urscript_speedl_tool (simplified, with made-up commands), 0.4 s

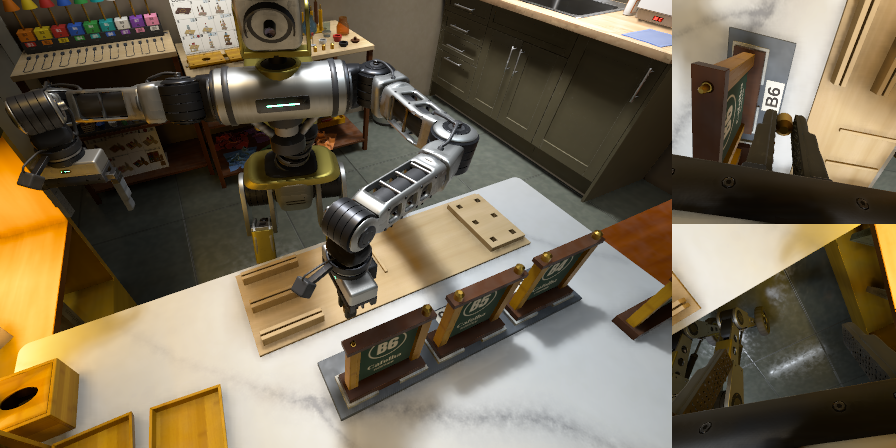R -495 479 533, 0 100 0, -99 0 -16, 110. L 14 551 340, 0 100 0, -41 0 91, 16. Base. Camera 1512, -1 71 71, 100 1 0

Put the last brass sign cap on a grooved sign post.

right: speedl(in_tool([0.000, 0.000, 0.000, 0.00, 0.00, 0.00]), a=5)
right: rq_move(0)
left: speedl(in_tool([0.047, -0.139, -0.095, 0.00, 0.00, 0.00]), a=5)
left: rq_move(255)
set_base([0.000, 0.000, 0.000])
